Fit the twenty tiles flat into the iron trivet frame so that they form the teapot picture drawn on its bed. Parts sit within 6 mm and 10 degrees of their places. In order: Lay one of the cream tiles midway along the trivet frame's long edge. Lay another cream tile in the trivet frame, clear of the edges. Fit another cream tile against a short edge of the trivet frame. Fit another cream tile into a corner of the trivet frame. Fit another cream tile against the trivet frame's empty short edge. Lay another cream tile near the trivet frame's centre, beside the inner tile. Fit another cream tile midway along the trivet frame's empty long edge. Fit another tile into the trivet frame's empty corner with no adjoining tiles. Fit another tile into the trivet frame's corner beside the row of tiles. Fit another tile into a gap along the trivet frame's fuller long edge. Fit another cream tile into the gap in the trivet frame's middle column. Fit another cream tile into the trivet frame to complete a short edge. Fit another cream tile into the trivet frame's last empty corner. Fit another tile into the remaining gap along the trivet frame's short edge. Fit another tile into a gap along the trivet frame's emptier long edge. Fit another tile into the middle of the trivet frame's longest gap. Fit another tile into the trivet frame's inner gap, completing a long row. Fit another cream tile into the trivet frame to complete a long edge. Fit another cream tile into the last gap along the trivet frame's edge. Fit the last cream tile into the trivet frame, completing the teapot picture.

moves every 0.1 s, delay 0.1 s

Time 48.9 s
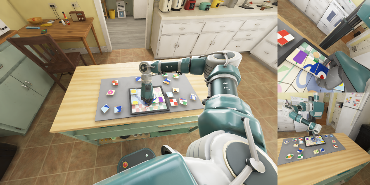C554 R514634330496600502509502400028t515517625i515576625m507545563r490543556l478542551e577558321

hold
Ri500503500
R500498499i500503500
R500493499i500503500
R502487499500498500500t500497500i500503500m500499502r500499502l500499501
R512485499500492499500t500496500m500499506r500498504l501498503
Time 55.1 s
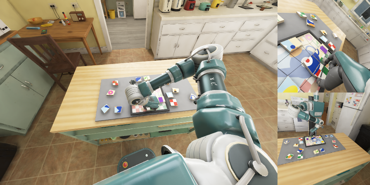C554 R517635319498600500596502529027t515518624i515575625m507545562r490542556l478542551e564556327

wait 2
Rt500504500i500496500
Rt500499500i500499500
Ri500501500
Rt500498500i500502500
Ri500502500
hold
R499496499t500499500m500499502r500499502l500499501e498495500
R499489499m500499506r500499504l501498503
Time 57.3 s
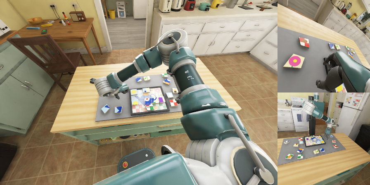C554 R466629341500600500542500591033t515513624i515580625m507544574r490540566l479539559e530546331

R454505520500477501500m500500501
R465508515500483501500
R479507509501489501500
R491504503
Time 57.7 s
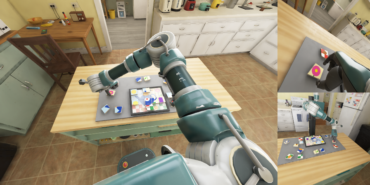C554 R449632349500600500514500599033t515513624i515580625m507544574r490540566l479539559e521547330

hold
hold
R500506499500500500500
R500511498
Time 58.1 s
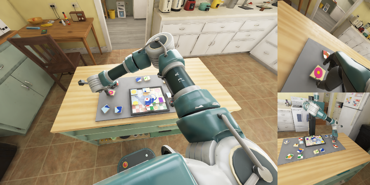C554 R448632349499600501511500599033t515513624i515580625m507544575r490540566l479539559e520548329

R500513498
R500511499500500500500t500503500i500497500
R500507499t500508500i500492500
Rt500502500i500498500
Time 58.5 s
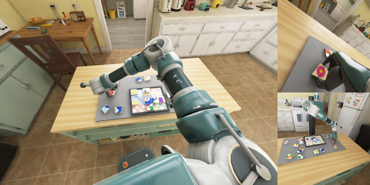C554 R448637349500600500511500599031t515515624i515579625m507544575r490540566l479539559e519551329

Rt500507499i500494499m500500498r500500498l500500499
Rt501508499i501492499m500500497r500500497l500500497
Rt501509499m500500497l501500497
R500498499i501492499m500500497r500500497
R500491499t500509499i501492499m500500497r500500497l501501497
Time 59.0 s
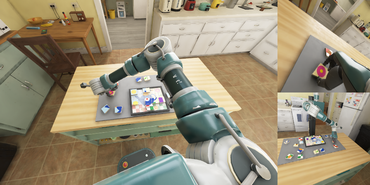C554 R448638349499600500511500599025t515519624i515575625m507544572r490540564l479539557e519551329

R501483499m500500497
R512481500500499500500m500500497r500500497l500500498
R525484501501497500500i501491499m500500497r500500497l500500498
R541489502501495500500
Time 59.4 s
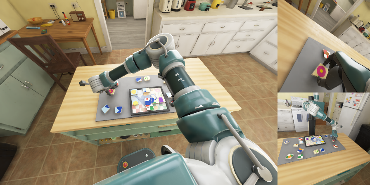C554 R450633349499600500511500599025t515519624i515575625m507544568r491540560l479540554e522548330

R552494503501494500500m500500497r499501498l500501498
R560498503502494500500
R562499503502494500500e563491494
R563500503501493500500m500501498r500501499l500501499e567493488
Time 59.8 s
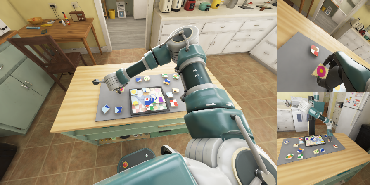C554 R469630351499600502503498600025t515519624i515575625m507544565r490540558l479540552e542543331

R563500503501493500500e572504482
R564500503502493500500e581518473
R564500503502494500500t501508499r500501499e578522465
R565500503502494499500e575520456
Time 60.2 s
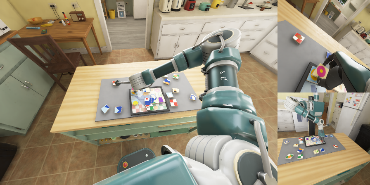C554 R495629352498600504493496600025t515519624i515575625m507545563r490541557l478541551e571544323

R563500503501493500500e567519449
R560502502501494500500e560518446
R555503502502494500500e548512449
R543504502
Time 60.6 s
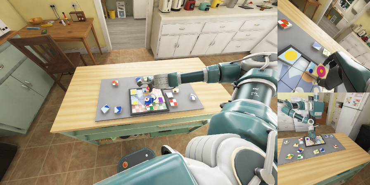C554 R520630354497600506484494599025t515519625i515574625m507545563r490542556l478541551e599552304

R530505502501497500500
R515504500
hold
R500500499500500499500
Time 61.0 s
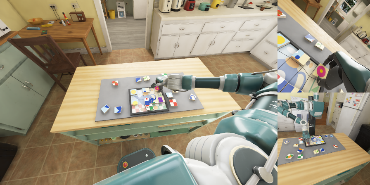C554 R533632355497600508480492598025t515519625i515574625m507545563r490542556l478541551e608554292

hold
hold
R500501499
R499503499500501501500
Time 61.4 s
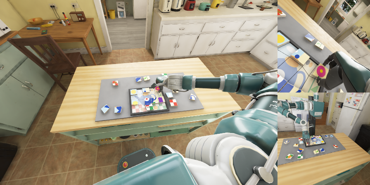C554 R534632355498600507479492598025t515519625i515574625m507545563r490542556l478541551e608554292

R499504499
R499504499
R499503499
R499503498
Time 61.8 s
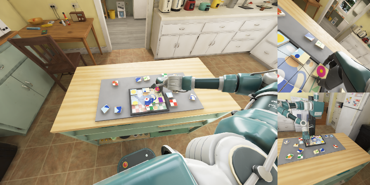C554 R534634355497600507480492598025t515519625i515574625m507545563r490542556l478541551e608554293

R499502498
hold
hold
Rt501504499i500496499
Rt500499500i500499500
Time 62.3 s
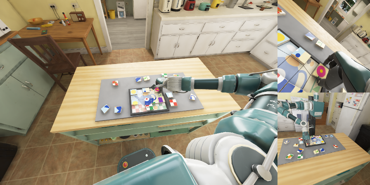C554 R534635355497600507480492598025t515519625i515574625m507545563r490542556l478541551e607554293

Ri500501500
Rt500499500i500502500
Rt500498500i500503500
hold
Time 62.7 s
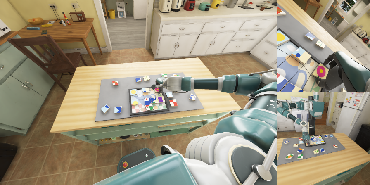C554 R534635355497600507480492598028t515517625i515576625m507545563r490542556l478541551e608554293

hold
hold
R500496499m500499504r500499504l500500502
R500489499m500499506l500499503
R502485505500501500500m500500506r500497504l500498506
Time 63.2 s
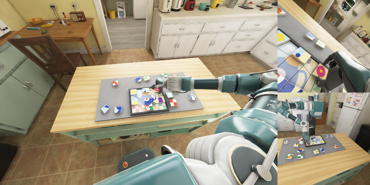C554 R534635355497600507480492598030t515516625i515578625m507545564r490542557l478541551e608554293

R507486515500503500500m500500506r500499505
R513491528499505500500m500500505l500500503
R518495540498507500500m500499504r500501503l500500502
R521497547497508499500r500500502
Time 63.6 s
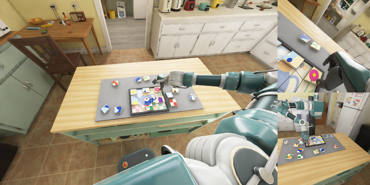C554 R537630361497600507484493598030t515516625i515578625m507544572r490540563l478540557e608553293

R523498551497509499500r500500502
R523499550498509499500l501500501
R523502548498509499500
R519504540499508499500
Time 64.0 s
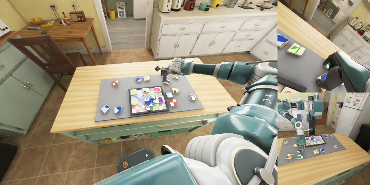C554 R546629381498600502496498600030t515516625i515578625m507543574r490540566l478539558e602552300

R514506530500506499500
R509505518500504500500
R504503507
hold
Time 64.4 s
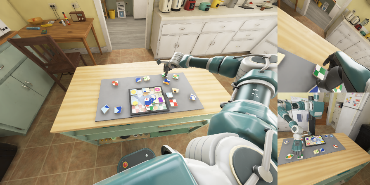C554 R552632395499600500505500600030t515516625i515578625m507543574r490540566l479540559e596552307

hold
hold
hold
R499505499
